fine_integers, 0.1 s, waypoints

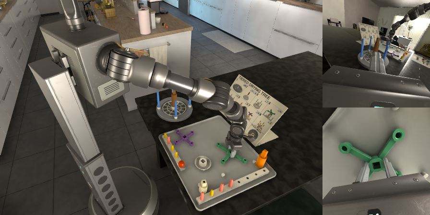R 478 -565 815, -1 0 -100, -70 -71 1, 39. L 482 209 987, 30 -95 0, -95 -30 0, 0. Base. Camera -272 -827 1753, 52 57 -64, 71 -70 -5
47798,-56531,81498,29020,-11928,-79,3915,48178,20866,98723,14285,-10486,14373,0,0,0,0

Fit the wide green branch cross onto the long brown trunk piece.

47929,-55949,86778,29060,-11954,49,2918,48203,20870,98817,14365,-10467,14292,45,-1,-1,9
